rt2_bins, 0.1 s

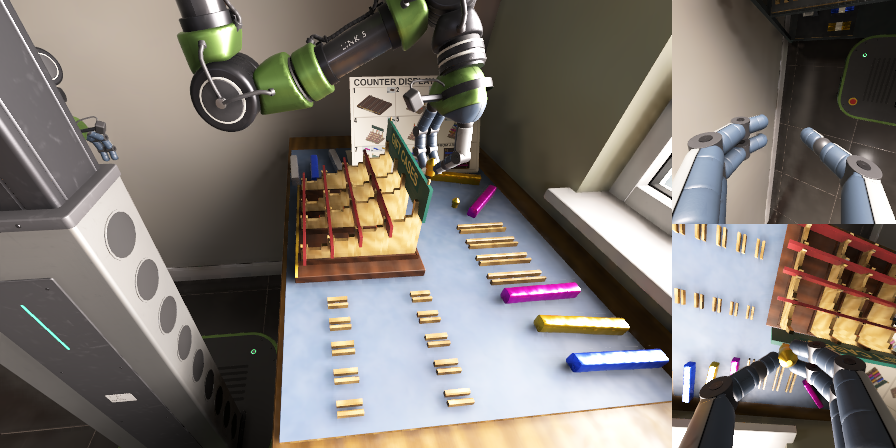R -7 -594 274, 10 4 -99, 94 33 11, 8, tips 0 -11 143, 12 15 146, -12 12 146. L 303 141 136, 42 -11 -90, -91 -2 -42, 36, tips 0 27 146, 12 -26 147, -12 -26 147. Base. Camera -455 -383 523, 77 -7 -64, -9 -100 1

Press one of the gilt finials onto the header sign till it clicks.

0 128 128 128 128 128 128 255 128 128 128 128 128 128 128 128 128 128 128 128 128 128 128 182 128 128 128 128 128 128 128 128 128 128 128 128
